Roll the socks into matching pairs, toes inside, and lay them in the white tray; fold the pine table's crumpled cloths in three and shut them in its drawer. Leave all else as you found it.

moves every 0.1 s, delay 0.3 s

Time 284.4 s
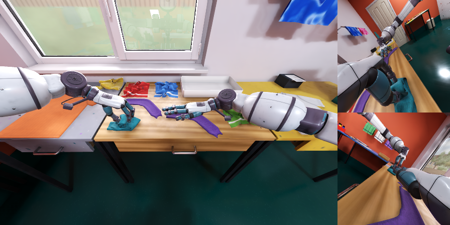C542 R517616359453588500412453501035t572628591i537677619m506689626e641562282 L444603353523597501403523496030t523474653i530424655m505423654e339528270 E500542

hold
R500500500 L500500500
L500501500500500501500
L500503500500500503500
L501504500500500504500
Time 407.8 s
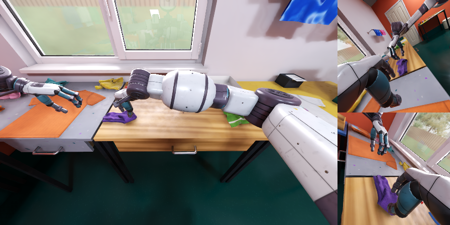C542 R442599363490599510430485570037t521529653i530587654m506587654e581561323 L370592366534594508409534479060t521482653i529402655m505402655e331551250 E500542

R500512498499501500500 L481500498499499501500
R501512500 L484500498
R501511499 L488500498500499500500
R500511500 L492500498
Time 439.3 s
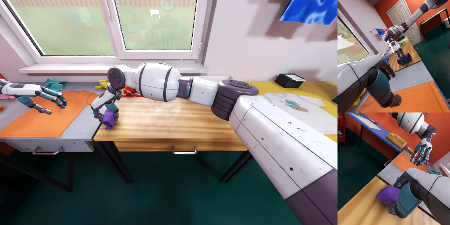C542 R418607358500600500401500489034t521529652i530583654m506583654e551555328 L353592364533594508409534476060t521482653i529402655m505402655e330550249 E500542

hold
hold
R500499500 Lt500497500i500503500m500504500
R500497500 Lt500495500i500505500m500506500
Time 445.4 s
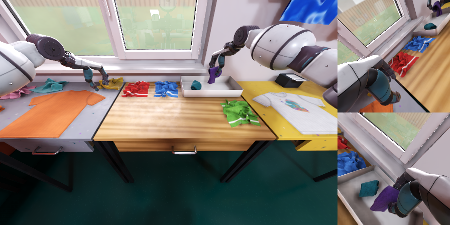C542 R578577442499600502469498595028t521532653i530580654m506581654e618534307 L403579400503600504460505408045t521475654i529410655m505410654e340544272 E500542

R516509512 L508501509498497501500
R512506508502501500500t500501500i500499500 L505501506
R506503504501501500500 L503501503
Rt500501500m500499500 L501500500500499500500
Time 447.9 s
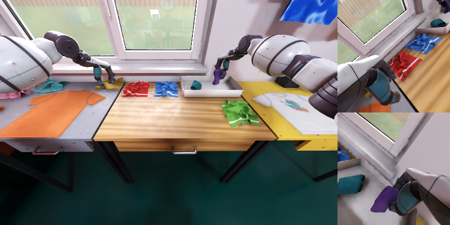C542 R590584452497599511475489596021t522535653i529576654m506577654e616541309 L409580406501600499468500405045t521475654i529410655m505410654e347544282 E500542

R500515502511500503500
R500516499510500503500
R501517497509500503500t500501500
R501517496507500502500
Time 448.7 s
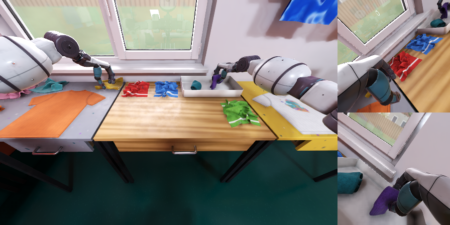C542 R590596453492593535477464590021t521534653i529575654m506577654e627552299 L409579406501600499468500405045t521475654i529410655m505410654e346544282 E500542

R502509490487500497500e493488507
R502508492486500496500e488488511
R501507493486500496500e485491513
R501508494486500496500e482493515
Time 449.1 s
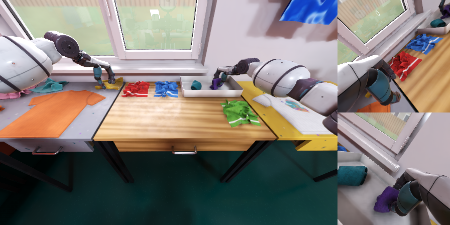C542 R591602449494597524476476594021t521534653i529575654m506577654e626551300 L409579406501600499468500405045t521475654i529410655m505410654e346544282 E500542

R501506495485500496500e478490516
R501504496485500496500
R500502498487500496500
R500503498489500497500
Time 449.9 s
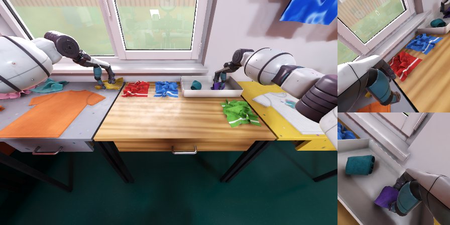C542 R593605444503599489475512596021t521534653i529575654m506576654e611545312 L409580406501600499468500405045t521475654i529410655m505410654e347544282 E500542

hold
hold
R500500500
hold
hold
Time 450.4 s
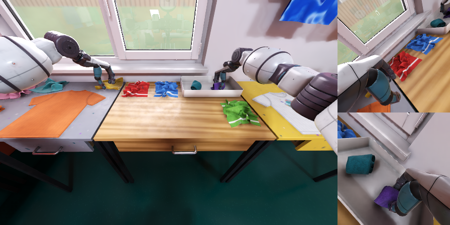C542 R592605444504599487476514596021t521534653i529575654m506576654e608545314 L409580406501600499468500405045t521475654i529410655m505410654e347544282 E500542

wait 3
R500501501501500500500t500499500i500501500m500501500
R500501501502500501500t500491501i500511502m500511502
R500501502502500501500t500477501i500528502m500525502
R500501502502500501500t500470500i500532501m500529501
R499501502503500500500i500526498
R500501502503500500500i500514498m500517498
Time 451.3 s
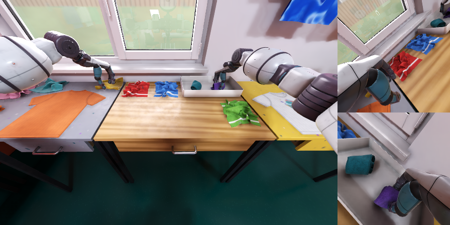C542 R593606444503599489476511596042t521525654i530588656m506588656e609545313 L409580406501600499468500405045t521475654i529410655m505410654e346544282 E500542

R500501502502500501500m500511498
R499501502502500501500m500506499
R499501502m500501500
R500500502502500500500
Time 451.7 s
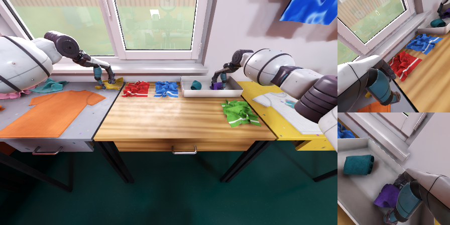C542 R592606445503600492475508597089t521503653i530613655m506612655e610546312 L409580406501600499468500405045t521475654i529410655m505410654e346544282 E500542

R500500503502500501500m500499500
R500500502502500501500
R499501502
R499501502502500500500
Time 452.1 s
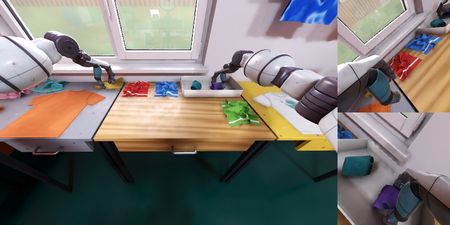C542 R592606446502600495475505597092t521502653i530614654m506615654e611547311 L409580406501600499468500405045t521475654i529410655m505410654e346544282 E500542

R499501503
R500501502502500500500
R500500502
R500500502501500501500
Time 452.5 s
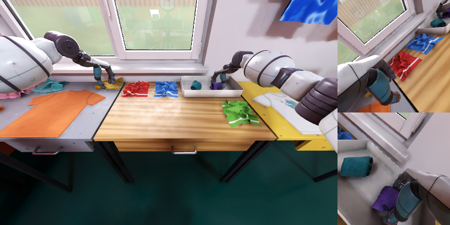C542 R592606448501600497475503597092t521502653i530614654m506615654e611547311 L409580406501600499468500405045t521475654i529410655m505410654e346544282 E500542

R499500502501500501500
R499501502
R499500502501500500500
hold
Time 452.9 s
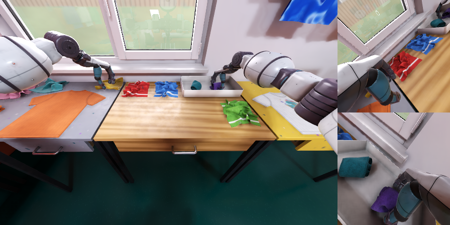C542 R592607448500600499475501597092t521502653i530614654m506615654e611548311 L409580406501600499468500405045t521475654i529410655m505410654e346544282 E500542

R500498501
R500497501
R500496501
R499495500
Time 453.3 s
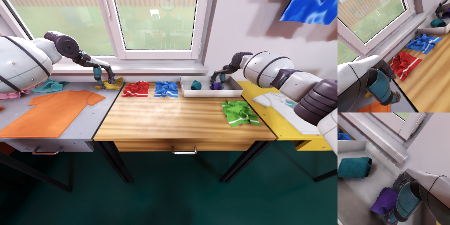C542 R591606449500600500475500597092t521502653i530614654m506615654e611548311 L409580406501600499468500405045t521475654i529410655m505410654e346544282 E500542

R500492500
R500490500
R500487500
R500484500
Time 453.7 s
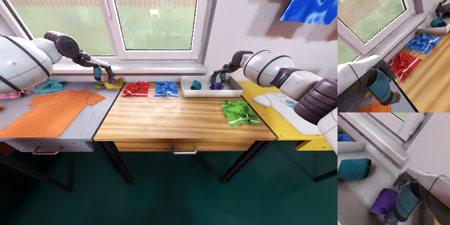C542 R591604449500600500475500597092t521502653i530614654m506615654e611547311 L409580406501600499468500405045t521475654i529410655m505410654e346544282 E500542

R500480500
R500477500e501486500
R500474500e501484500
R500474500 L500500500
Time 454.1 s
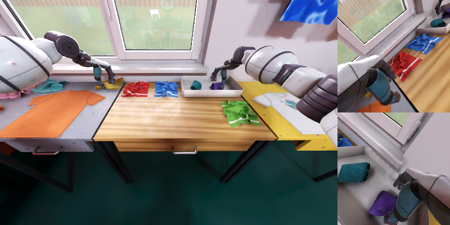C542 R591598449500600500475500597092t521502653i530614654m506615654e611544311 L409580406501600499468500405045t521475654i529410655m505410654e346544282 E500542

R500484500
hold
R501501500
hold
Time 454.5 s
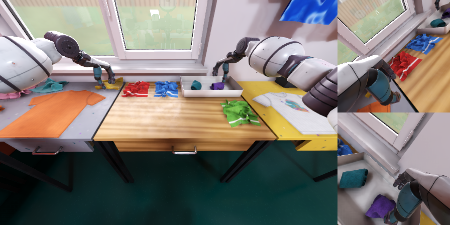C542 R591588449500600500475500597092t521502653i530614654m506615654e612540312 L409580406501600499468500405045t521475654i529410655m505410654e347544282 E500542

R500499500
hold
hold
R500499500
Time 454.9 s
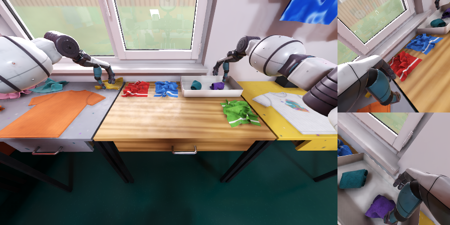C542 R591588449500600500475500597092t521502653i530614654m506615654e612539312 L409580406501600499468500405045t521475654i529410655m505410654e346544282 E500542

hold
hold
hold
hold
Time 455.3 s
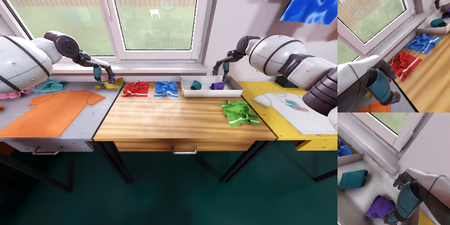C542 R591588449500600500475500597092t521502653i530614654m506615654e612539312 L409580406501600499468500405045t521475654i529410655m505410654e346544282 E500542

hold
L502500501 B499501500
L503500501 B499503500
L503500501 B499504500
L503500502 B498505500
L505501503 B497505500
L507500503 B497506500
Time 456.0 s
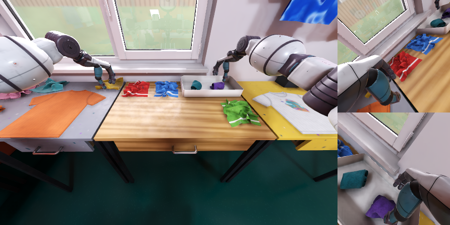C542 R591588449500600500475500597092t521502653i530614654m506615654e612539312 L410579406501600500468500405045t521475654i529410655m505410654e347544282 E500542

L508499503e503496504 B497507500
L509500504 B497508500
L508500504 B496509500
L509501504 B496510500
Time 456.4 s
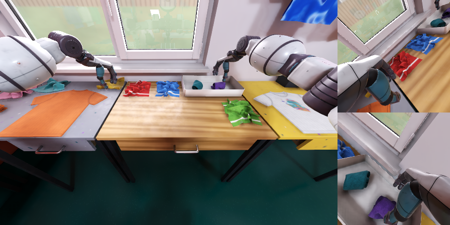C542 R591588449500600500475500597092t521502653i530614654m506615654e612539312 L412580407501600499468500405045t521475654i529410655m505410654e348544284 E500542

L510500504 B495511499
L512500505 B495512499
L512500505 B495512500
L512499506 B495513500
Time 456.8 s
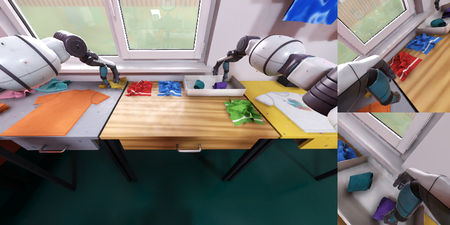C542 R591588449500600500475500597092t521502653i530614654m506615654e612539312 L417580409501600499468500405045t521475654i529410655m505410654e350544287 E500542

L513500506 B494514500
L514500506 B494514499
L514500506 B493514500
L515499506 B493515500
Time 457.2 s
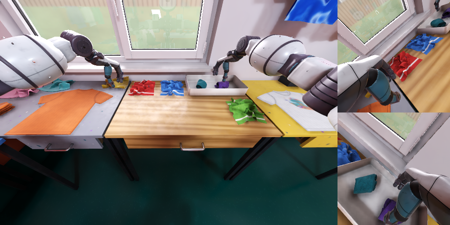C542 R591588449500600500475500597092t521502653i530614654m506615654e612539312 L421580411501600499468500405045t521475654i529410655m505410654e353544289 E500542

L516500507 B493516500
L514500507 B494516499
L515501507e510497511 B493516500
L516500507e509497509 B493516500
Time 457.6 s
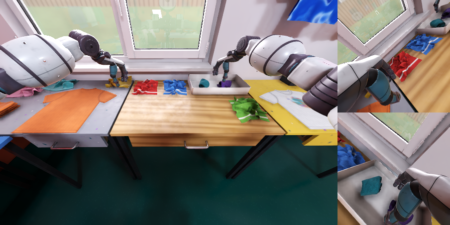C542 R591588449500600500475500597092t521502653i530614654m506615654e611539312 L428580414501600499468500405045t521475654i529410655m505410654e357544294 E500542

L516499507e510498510 B493516500
L516500507e511499511 B493516499
L516501507 B493516500
L516500507 B493516500
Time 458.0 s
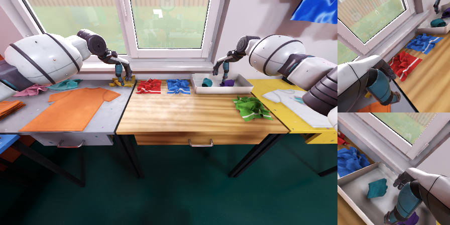C542 R591588449500600500475500597092t521502653i530614654m506615654e612539312 L434580416501600499468500405045t521475654i529410655m505410654e361544298 E500542

L516500507 B493516500
L515500507 B493516499
L516500506 B493516499
L515500506 B493516500
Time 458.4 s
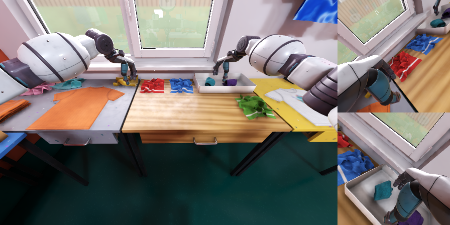C542 R591588449500600500475500597092t521502653i530614654m506615654e612539312 L441580420501600499468500405045t521475654i529410655m505410654e366543303 E500542

L515500507 B494516500
L514500507 B494515500
L514500506 B494514500
L514500506 B494513500
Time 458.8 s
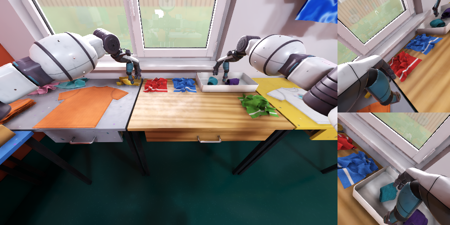C542 R591588449500600500475500597092t521502653i530614654m506615654e612539312 L448580422501600499468500405045t521475654i529410655m505410654e371544307 E500542

L513499505e509496507 B494513499
L512500505 B494512499
L511500505 B495512500
L510500505 B496511500
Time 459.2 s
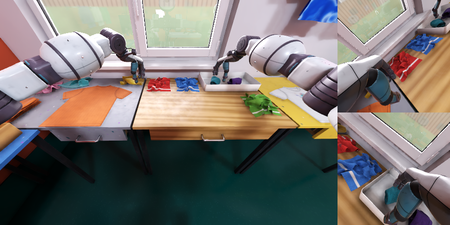C542 R591588449500600500475500597092t521502653i530614654m506615654e612539312 L454580425501600499468500405045t521475654i529410655m505410654e375543310 E500542

L510501505 B496510500
L510501504 B496509500
L509500503 B496509500
L507499503 B496508500
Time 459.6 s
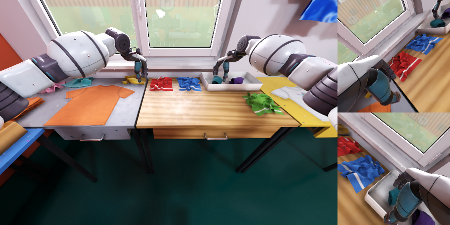C542 R591587449500600500475500597092t521502653i530614654m506615654e612539312 L458580427501600499468500405045t521475654i529410655m505410654e379543312 E500542

L506500503 B497507500
L505500503 B498505500
L505500502 B498504500
L504501502 B498504500
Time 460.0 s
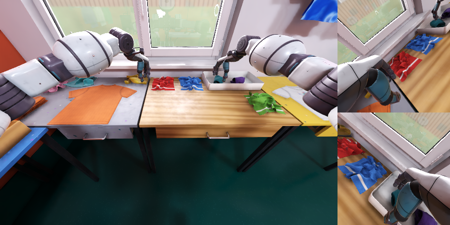C542 R591587449500600500475500597092t521502653i530614654m506615654e612539312 L461579428501600499468500405045t521475654i529410655m505410654e382543314 E500542

L503500501
R499499500 B500502500
hold
hold
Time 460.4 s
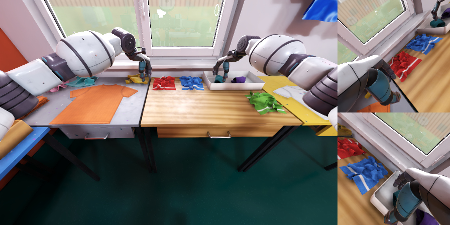C542 R591587449500600500475500597092t521502653i530614654m506615654e612539312 L463579429501600500468500405045t521475654i529410655m505410654e383543315 E500542

hold
hold
R493498498t500502500i500498500m500498500 L501501502t500496500i500503500m500502500
R485496496500499500500t500505500i500494500m500495500 L502503505t500495500i500505500m500505500
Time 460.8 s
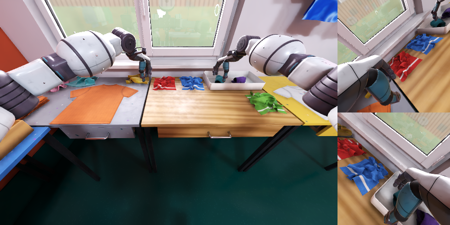C542 R591588449500600500475500597092t521502653i530614654m506615654e611539312 L463580429501600499468500405045t521475654i529410655m505410654e383543314 E500542

R475495494t500509500i500491500m500491500 L504505509500501500500t501489498i500507498m500503499
R468494492500498500500t500511500i500489500m500490500 L505505511t500498500i500502500m500501500
R462494492500498500500t500511500i500489500m500489500 L507506513t500497499i500503500m500501500
R459494492500498500500t500511500i500489500m500489500e498494502 L506507514501501501500t500503501i501499501
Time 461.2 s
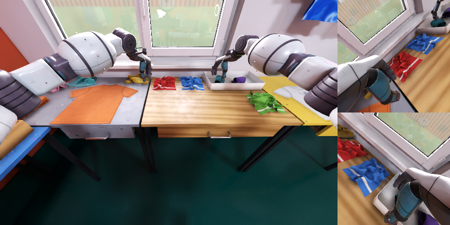C542 R586586448500600500475500597082t521507653i530608654m506610654e613538311 L464581431501600499467500405035t521469653i529415655m505414654e385543316 E500542

R457496494500497500500t500510500i500489500m500489500e494494504 L507509514t500502500
R457498495t500509500i500489500m500489500e492496504 L505509513501501500500i500499500
R457499497500498501500t500509500i500495500m500490500e488498507 L506509513
R458500499500498501500t500508500i500495500m500495500e485499509 L505509513500501500500
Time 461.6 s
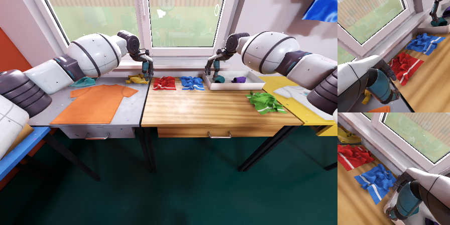C542 R569584445501600500472500596054t521520653i529594654m506595654e612536311 L466583436500600500466500406033t521468653i530415655m505414654e391544319 E500542

R458502501500498501500t500503500m500497500e482500510 L505510512
R458505502500498500500t500503500 L505511511500501500500
R458506503500498500500t500507498i500495499m500496499 L505510511501501500500
R458509503500498500500t500501500i500499500m500499500 L505511511
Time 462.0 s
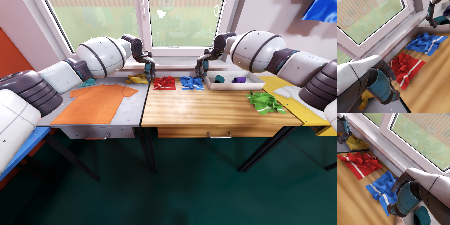C542 R551584444500600500469500595037t522529653i529587654m506587654e606536315 L469587441500600499465499406034t521469653i530415655m505414654e397546322 E500542

R459512504500498500500t500504500i500497500m500499500 L504511511
R458514505t500498501i500502501m500501501e472504511 L505511510500501500500
R459516507500498500500e470504510 L504511510
R460516508e467506511 L504511509
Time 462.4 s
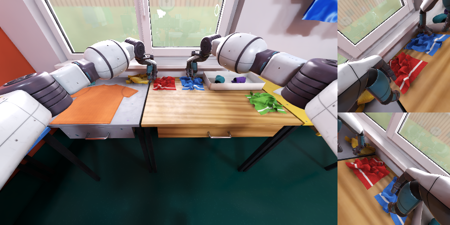C542 R534588446500600500466500594032t521532653i529584654m506584654e596538320 L471592446500600500464500407034t521469653i530415655m505414654e403548324 E500542

R463519508500499500500e467509510 L503511508501501500500
R467517509500499500500e467508509 L502510507
R474514508e473507505 L502509505
R481509506e480505503 L502506504
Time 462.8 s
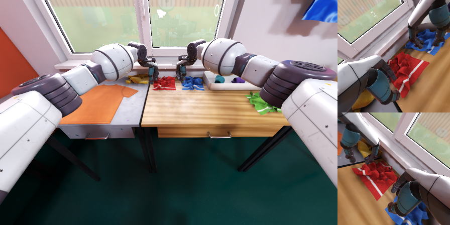C542 R517595449500600500464500593033t522531653i529585655m506585655e582541325 L473596450500600500462500407034t521469653i530415655m505414654e409549325 E500542

R491505503e490503501
Re498501500
hold
hold
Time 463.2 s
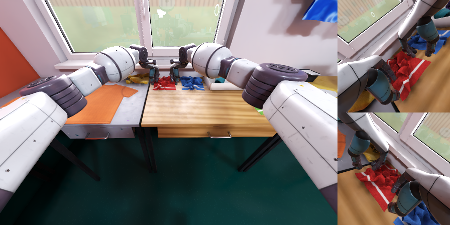C542 R509599451500600500464501593033t522531653i529585655m506585655e574542327 L473599452501600500462500407034t521469653i530415655m505414654e411550326 E500542

hold
hold
hold
R501501500
hold
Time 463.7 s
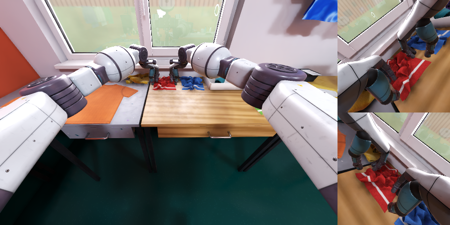C542 R509599451500600500464500593033t522531653i529585655m506585655e573542327 L473599452500600500462501407034t521469653i530415655m505414654e411550326 E500542

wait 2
R498506500 L501506500t500498500i500502500m500501500
R497513501 L501512500t500499500i500501500
R496517502 L500515500t501491498i500506498m500503499
R496515502 L500514500t500499500i500502500m500501500
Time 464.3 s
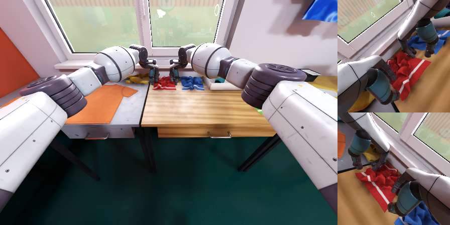C542 R509600452500600500464500593033t522531653i529585655m506585655e573543327 L473599452500600500462501407034t521469653i530416655m505415654e411551326 E500542

R495514501 L500513500i500499500
R496514500 L501512499t501489498i500507499m500503500
R498509500 L500508500t500501500i500501500m500501500e501500500
L500504500t500498500i500501500m500501500
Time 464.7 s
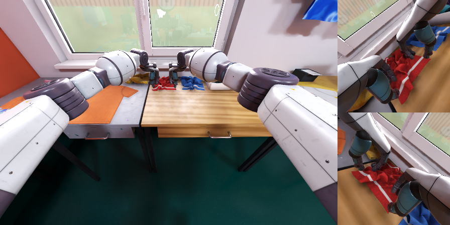C542 R507606452500600500464500593033t522531653i529585655m506585655e571546327 L473605451501600500462500407028t522466653i530418654m505416654e411554325 E500542

R500501500 Lt499505501i500496501m500500501
hold
Lm500501500
Rt500499500
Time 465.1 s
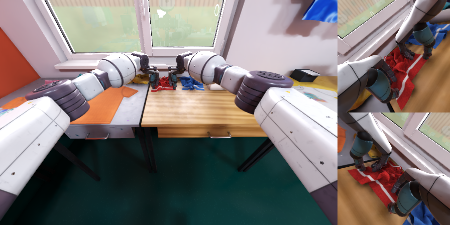C542 R506609452500600500464500593033t522531653i529585655m506585655e569548327 L474608452500600500462500407024t522463653i530420654m505418654e412554325 E500542

Ri501500500
hold
R500502500 L500502500
Ri500500499 L500503500
L500504500
R500503500 L500503500
Rm500501499 L500504500
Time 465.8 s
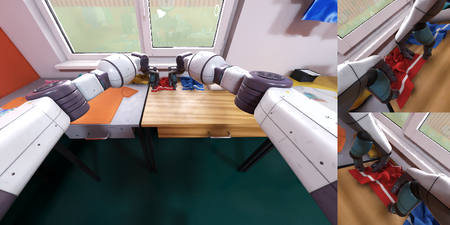C542 R506609452500600500464500593034t521531653i530585655m506585655e570548327 L474608452500600500462501407026t522465653i530419654m506419654e411555325 E500542

Rt500499500i500500501
Li501500500
hold
R500504501m500500501
hold
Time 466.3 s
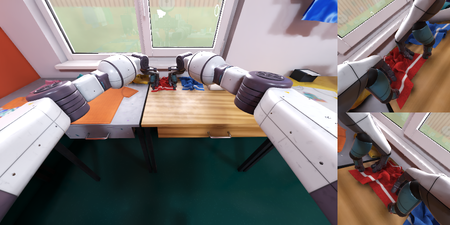C542 R506609453500600500464500593034t521531653i530585655m506586654e569548327 L474609452501600501462501407026t522465653i530419654m506419654e411555325 E500542

Rt500499500
hold
Li500500501
Ri500501500
L500502500499501501500t500504501i500496501m500497500
Ri499502500 L500498500i500495500
Rm500499500 L501496500498500501500t500503500
L500495500499500501500
L500496497499501501500i499500500
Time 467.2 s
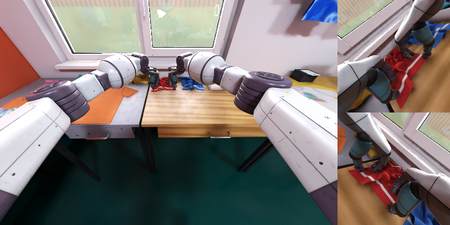C542 R506609453500600500464500593034t521530653i530585655m506585654e569548327 L473609452500600500462500408030t521467653i530417655m505417654e412555325 E500542

L498498493500503500500i500501500
Rt500500501i501501500 L499499490500503500500
L498501490500503500500
Rm500501500 L499501492
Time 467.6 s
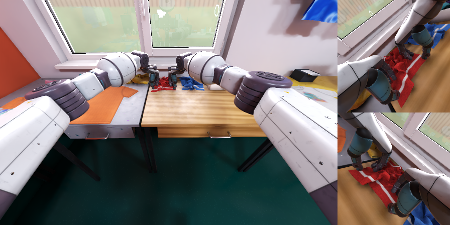C542 R506609453500600500464500593034t521530653i529585655m506585654e569548327 L473606450499600500460499408033t521468653i530415655m505416654e410554325 E500542

L499503495499501500500
Ri500499500 L499506498499501500500
L501510499
L501509500
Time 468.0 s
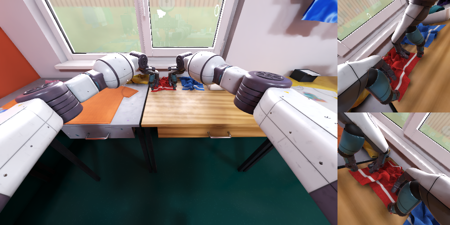C542 R506609453500600500464500593034t521531654i530586655m506585654e569548327 L473607446499600500457499410032t521468653i530415655m505416654e406555324 E500542

L500505500
Rt501499500
hold
hold
